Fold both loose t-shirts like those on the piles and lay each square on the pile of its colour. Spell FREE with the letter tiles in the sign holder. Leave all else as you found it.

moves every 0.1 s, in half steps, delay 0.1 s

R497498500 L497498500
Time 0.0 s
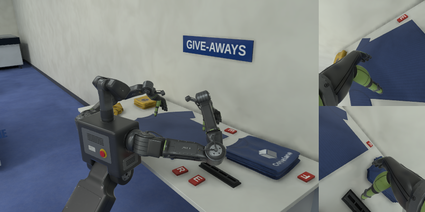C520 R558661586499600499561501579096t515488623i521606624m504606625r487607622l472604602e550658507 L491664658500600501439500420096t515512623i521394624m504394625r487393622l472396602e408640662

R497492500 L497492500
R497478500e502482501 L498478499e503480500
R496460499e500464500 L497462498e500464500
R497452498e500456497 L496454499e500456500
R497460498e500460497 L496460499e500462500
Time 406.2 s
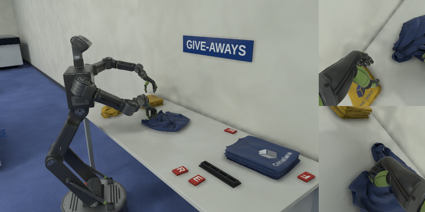C520 R468711738496600496565506576000t516548621i520559625m504556625r487553622l473554609e440650646 L470667793491600498404491475056t515488624i521418625m504418625r487417622l473415609e379607814

R495466494t505532479r500499500
R493452492
R494448491
R492448491t505532478
R490452490e513478489
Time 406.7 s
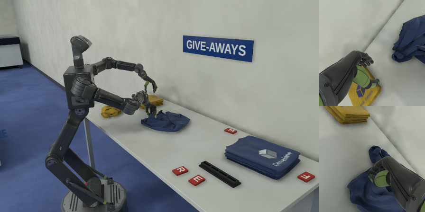C520 R467703737496600496565506576000t516549621i520559625m504555625r487551622l472553609e442647644 L470667793491600498404491475056t515488624i521418625m504418625r487417622l473415609e379607814

R486458485503504500500e511482485
R481466479501508498500
R473466473501512498500
R468468466501512498500
R463470463501512498500
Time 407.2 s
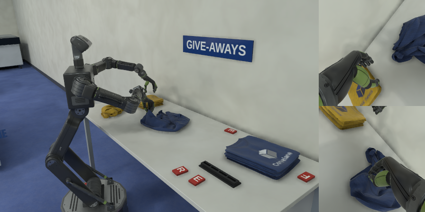C520 R463692733497600497569504572000t516549621i520559625m504556625r487551622l472553609e444644639 L470667793491600498404491475056t515488624i521418625m504418625r487417622l473415609e379607814

R460472460501512498500
R458474459501512498500
R458476459500510500500
R461480462500510500500
R464482464501512498500
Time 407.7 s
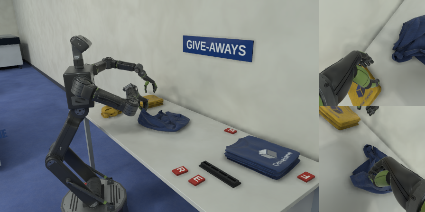C520 R453685723499600499577502564000t516549621i520559625m504556625r487551622l472553609e444645630 L470667793491600498404491475056t515488624i521418625m504418625r487417622l473415609e379607814

R470484470501512498500e501498488
R478486479501510498500
R489492487500506500500
hold
R497498498
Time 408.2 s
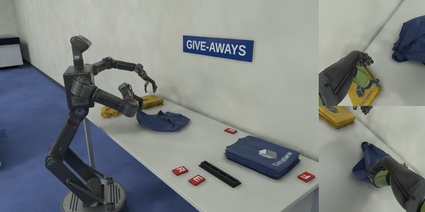C520 R447682716500600500582500557000t516549621i520559625m504556625r487552622l472554609e444645627 L470667793491600498404491475056t515488624i521418625m504418625r487417622l473415609e379607814

hold
hold
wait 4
R497496490500502500500 L505510489t500499500m500501500r500501500l500501500
R496492485500504500500 L513524482m500501500
R495490479500506500500 L519536477t500494500i500503500m500501500
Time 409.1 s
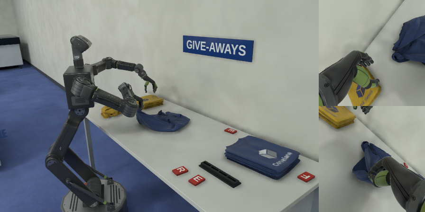C520 R446681716500600500583500557000t516549621i520559625m504556625r487552622l472554609e444645627 L470668792491600498404491475056t515488624i521418625m504418625r487418622l473416609e379608813

R495488476501506498500 L523542475t500499500i500501500r500501500l500501500
R495486474501506498500 L526546472i500501500m500501500
R493486472500504500500 L526546472t500501500r500501500e539516481
R492486474500504500500 L526544472m500501500e537512480
R493488475500504500500 L522542474r500501500l500501500e538514478
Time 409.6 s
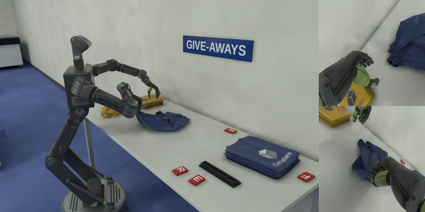C520 R445679710500600501585500553000t516549621i520559625m504556625r487552622l472554609e443645623 L477680786491600498404491475052t515486624i521420625m504419625r488419622l473417609e389612809

R494490481500504500500 L518534479t500495500i500503500m500501500
R495492486499504502500 L515522483t500499500i500501500
R497494490 L507510490
R498496496500502500500 L501502496
hold
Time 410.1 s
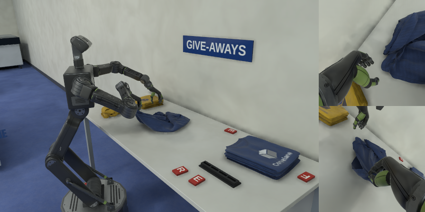C520 R445677706499600500587501550000t516549621i520559625m504556625r487552622l472554609e443644620 L482688781491600498404491475049t515484624i521421625m504420625r488420622l473418609e395615805

L497496498
hold
hold
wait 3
R499510487500504500500 L510508493500490497500t500502500i500499500m500499500l500499500
R499524477500506500500 L522522487501480496500i500498500r500499500l500498500
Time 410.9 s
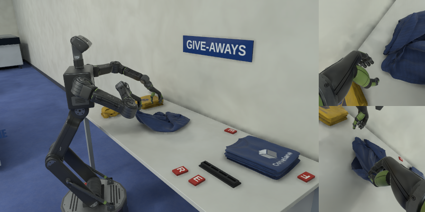C520 R445677706499600500587500549000t516549621i520559625m504556625r487552622l472554609e443644620 L482688781491600498404491475050t515485624i521421625m504420625r488420622l473418609e395615805

R498536469501508498500 L530532480502478497500
R498540466501508498500 L531534478504476495500t500502500i500498500m500498500r500498500
R499540467500508500500 L526536482502476494500l500499500
R500538470500508500500e486510472 L518534489501478496500m500499500
R499538477500506500500 L509530494501486498500
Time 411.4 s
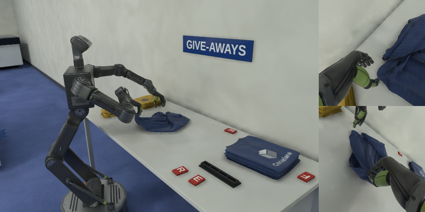C520 R445686699500600500590500543000t517549621i520559625m504556625r487552622l472554609e439649613 L490697777496600498410495456054t515488624i521418625m504418625r488418622l473416609e404621798

R500536480 L501528496501494498500
R501536481498502499500 L498528496501498498500
R500536483 L498528499500498500500
R501534486500504500500 L500524497500498500500
R501532486 L498520496500498500500
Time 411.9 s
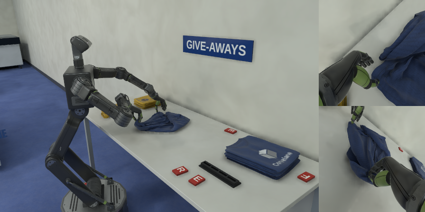C520 R445697693500600500591500541000t517549621i520559625m504556625r487552622l472554609e436652607 L491705777497600498414496450055t515488624i521418625m504418625r488418622l473415609e407626795

R501524488 L497516498500498500500
R499518492501502498500 L498512499501498498500e510506490
R499508494 L498506499501498498500
R498502496
hold
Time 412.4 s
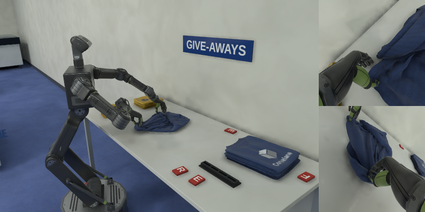C520 R445703691500600500592500539000t517549621i520559625m504556625r487552622l472553609e433655604 L491710776497600498415497448055t515488624i521418625m504418625r488418622l473415609e408628793

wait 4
L498500499
L498502499
hold
hold
hold
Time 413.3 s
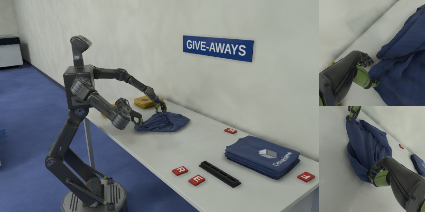C520 R445703691500600500592500538000t517549621i520559625m504556625r487552622l472553609e433655604 L491711777497600498415497448055t515488624i521418625m504418625r488418622l473415609e408628793

hold
L498502499
L498504499
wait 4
L497502498
L497504498
Lm500499501
hold
hold
hold
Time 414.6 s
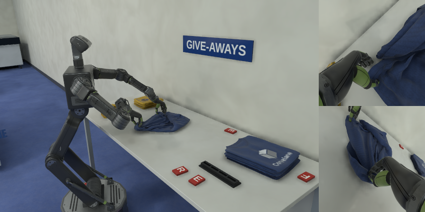C520 R445703691500600500592500538000t517549621i520559625m504556625r487552622l472553609e433655604 L491711777498600499415498448055t515488624i521418625m504419625r488418622l473415609e408629792

hold
Rt504529481i500475489m501489494 Lt500496500i500502500m500500501r500506500l500506500
Rt501514493i500484494m501494497r500502500l500502500 Lt501490500i500505500m500502500
Rt499494502i501495499m500501500r500506500l500507500 Lt501480497i500510499m500505499l500505500
R498496499t498486504i501499500m500503500r500507500 Lt502470493i499516498m500510499r500503500l500503500
Rt498485504m500503500l500505500 Lt500506501i500499501m500503501r500499500l500499500
Rt498488502 L494502498t499517503i500493501
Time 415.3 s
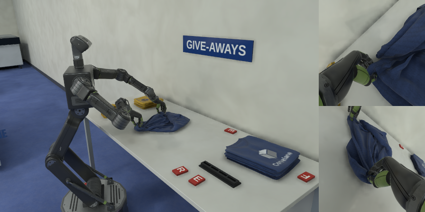C520 R445703691500600500592500538004t516539624i521558626m504558625r487558622l472560609e433655604 L492711776498600499415497448021t516464620i521431624m504426624r488424622l473423609e408629792

Rt500497500 Lt499518503i501490501m500497501
Rt500501500 Lt499508501i500492501m500497501
Lt500504500
Lt500503500m500497501
Rt500499500i500503500m500502500r500503500l500502500 Lt500495500i500501500m501500500r500506500l500506500
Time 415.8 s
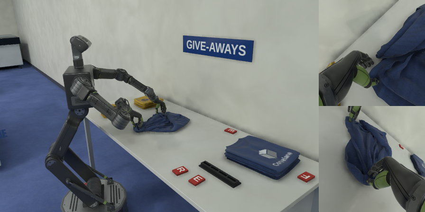C520 R445703691500600500592500538010t515534625i521558626m504559625r487559622l472561609e433655604 L491711776498600499415497448047t515485624i521423625m504424625r487423622l473421609e408629792

Lt501489499i500504500m500502500
R500498500i500502500 Lt501482497i500508499m500504499
Lt500502500i500501500m500501500r500497500l500497500
Rt500497500i500502500m500502500r500502500l500503500 L494504498t500503501i500502500m500501500r500503500l500503500
Lt500507501r500499500l500499500
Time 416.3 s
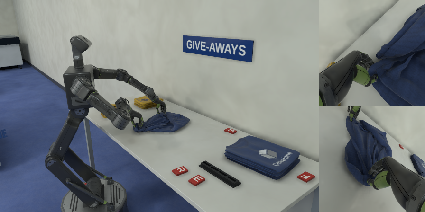C520 R446703691500600500592500538013t515533625i521561626m504561625r487562622l472563609e433655604 L491711776498600499415497448034t515476623i521427625m504426625r487426622l472424609e408629792

hold
hold
Rt500498500i500503500m500503500r500502499l501502500 Lt500497500i500502500r500504500l500504500
L494504498t501487498i500507499m500503500
R498496499i500502500m500502500r500502500l500502500 Lt502476494i500513498m500506499
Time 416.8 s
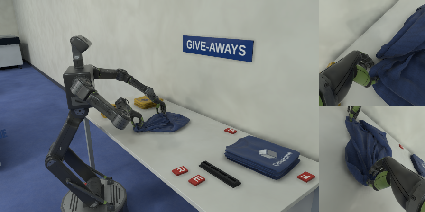C520 R446703691500600500592500538020t514529625i521565626m504565625r487565621l473567609e433655604 L491711776498600499415497448036t515477624i521426625m504427625r487429622l472427609e408629793

Lt502473491i500516496m500508498r500502500l500502500
Lt499511503i500497501m500500501r500498500l500498500
Lm500497502
Rt501497500i500502500m500502500r500502500l500502500 Li500492502m500497502r500500499l501500500
Lt499509502i500495502m500498502r500501500l500501500
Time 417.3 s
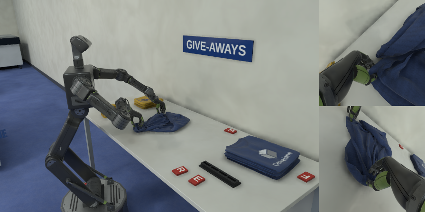C520 R445702691500600500592500538022t514529625i521566626m504566625r487566622l472568609e433655604 L491711776498600499415497448025t515471624i521433625m504431625r487429622l472427609e408629793

Lt499506501i500497501r500501500
L496504499m500499501
Rt500498500i500502500m500502500r500503500l500502500 L496504499t500499500i500500501m500500501r500505500l500505500
Lt501492498i500504499m500502499r500507500l500507500
Rm500502500r500502500l500502500 Lt501486497i500507498m500503499
